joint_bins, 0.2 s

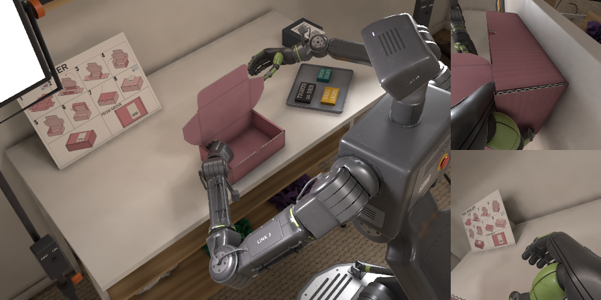R joints 48 49 -48 77 118 -32 19, 618 -205 952, 10 93 -37, 99 -11 0, 52, tips 15 13 124, 21 80 125, 4 80 125, -13 81 122, -28 83 110. L joints 34 38 -47 100 55 -40 -67, 554 110 827, 74 -1 -68, 1 100 0, 4, tips 12 -35 123, 20 -53 124, 5 -55 123, -12 -56 121, -29 -56 109. Torso joints 392. Base. Camera -294 837 2017, 51 -48 -72, -74 -66 -9

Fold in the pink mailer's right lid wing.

130 127 118 140 114 141 147 143 128 127 128 128 128 129 128 129 128 127 129 128 128 129 128 128 128 128 128 128 128 128 0 128 128 128 128 128 128 128 128 128 128 128 128 128 128 128 128 128 128 128
